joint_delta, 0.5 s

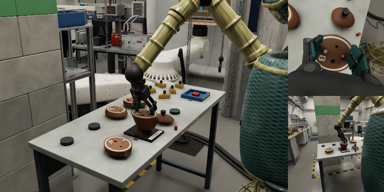R joints 141 0 26 107 138 63 155, 658 -100 138, -10 -44 -89, -97 23 0, 80. Torso joints 639. Base. Camera 228 1158 686, 31 -89 -34, -94 -33 1

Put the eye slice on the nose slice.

R499464540471472521444500 B500500500
